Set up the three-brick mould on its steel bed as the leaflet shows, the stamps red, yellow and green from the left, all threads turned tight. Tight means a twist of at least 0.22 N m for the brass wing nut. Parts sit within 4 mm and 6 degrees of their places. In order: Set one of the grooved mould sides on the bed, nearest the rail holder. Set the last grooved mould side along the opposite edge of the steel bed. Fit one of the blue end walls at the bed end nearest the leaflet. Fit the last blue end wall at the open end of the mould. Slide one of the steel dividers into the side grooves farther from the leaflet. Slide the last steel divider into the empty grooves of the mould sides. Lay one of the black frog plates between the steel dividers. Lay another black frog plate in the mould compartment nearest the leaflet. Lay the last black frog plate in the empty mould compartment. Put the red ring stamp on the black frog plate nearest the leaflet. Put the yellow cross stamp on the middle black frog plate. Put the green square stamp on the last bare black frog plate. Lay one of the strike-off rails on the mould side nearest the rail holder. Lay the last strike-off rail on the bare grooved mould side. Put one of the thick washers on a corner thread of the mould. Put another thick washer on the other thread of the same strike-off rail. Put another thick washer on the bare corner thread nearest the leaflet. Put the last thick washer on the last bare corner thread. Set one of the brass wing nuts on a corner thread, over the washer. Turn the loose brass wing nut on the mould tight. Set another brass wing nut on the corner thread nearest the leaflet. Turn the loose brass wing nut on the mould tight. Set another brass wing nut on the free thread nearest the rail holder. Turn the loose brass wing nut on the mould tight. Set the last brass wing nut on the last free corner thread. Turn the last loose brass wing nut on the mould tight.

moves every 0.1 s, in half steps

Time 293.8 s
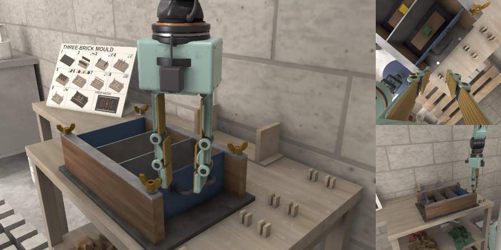C520 R494572381499600500596501473048e440385361

R484500443500484497500
R478500452499484499500
R463500471499484499500
R449500497497484500500
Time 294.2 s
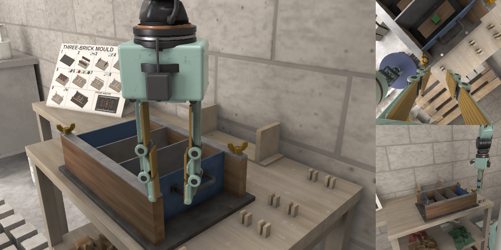C520 R489572373501600501599499484048e437383356

R446500517497484500500
R457500534499484501500
R480500551499484501500
R502500562500484503500
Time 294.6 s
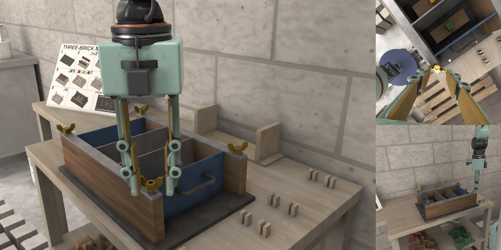C520 R482572378501600500600499494048e432381360

R505500568500484503500
R509500561501484501500
R528500545503484500500
R549502524503484500500
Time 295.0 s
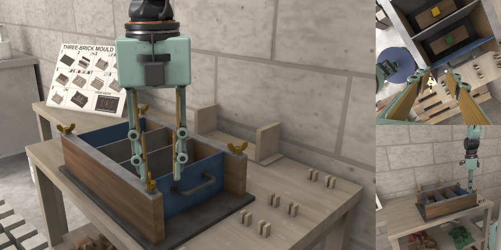C520 R486572391500600499600500507048e434383367

R558502505504484501500
R547500485503484500500
R527500462501484499500
R512500449501484499500
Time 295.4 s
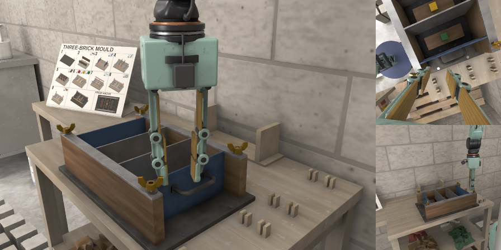C520 R493572387499600500598501519048e439386365

R510500442500484497500
R503500446500484497500
R479500459499484499500
R455500474497484500500
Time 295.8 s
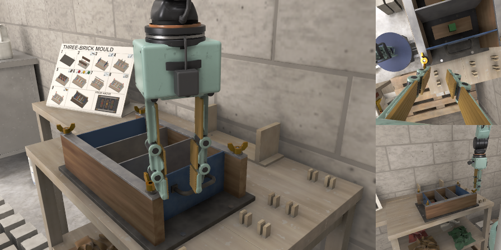C520 R492572377500600501595500530048e439384359

R442500492497484500500
R445500512497484500500
R462500535499484501500
R474500556499484501500
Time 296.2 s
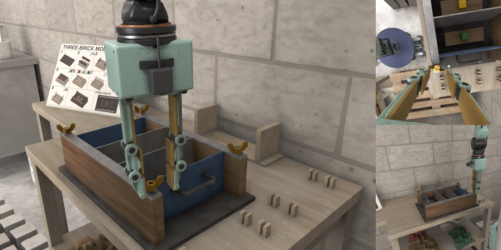C520 R483572381501600500591499541048e433382361

R474500562500484503500
R480500559501484501500
R505500551501484501500
R532502541501484501500
